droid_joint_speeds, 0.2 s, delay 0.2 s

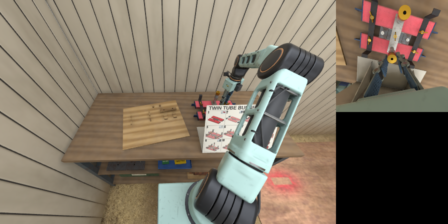R joints 38 51 22 71 -19 62 -44, 584 -267 155, 0 0 -100, 48 -88 0, 28. Torso joints 443. Base. Head -2 48. Camera -2 133 727, 66 -2 -75, -3 -100 0

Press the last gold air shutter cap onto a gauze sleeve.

[-0.02, 0.05, -0.01, 0.00, -0.01, -0.04, 0.01, 1.00, -0.001, 0.000, 0.000, 0.00, 0.00, 0.00]
